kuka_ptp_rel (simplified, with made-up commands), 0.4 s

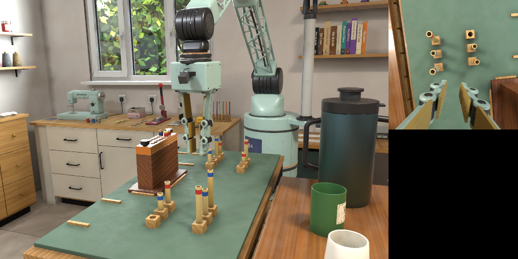R joints -32 46 75 -1 60 10, 816 480 205, -1 -1 -100, 37 -93 1, 30. Torso joints 175. Base. Camera 1356 1271 453, -55 -81 -20, -83 56 -3

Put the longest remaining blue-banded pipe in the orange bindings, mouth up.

PTP_REL {A1 -2.35, A2 3.69, A3 -6.34, A4 -0.08, A5 2.61, A6 9.09}
